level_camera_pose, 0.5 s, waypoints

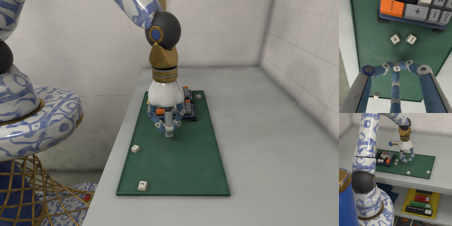R -16 328 429, 0 100 -1, 92 0 -38, 15, tips 0 -14 147, 15 9 146, -13 8 146. Base. Camera 372, -2 54 84, 100 3 0
R496582357500600499592500462015t500500500i500500500m500500500 B500500500

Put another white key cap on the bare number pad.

R496578367499600499600501497000t500504498i496497498m504497497
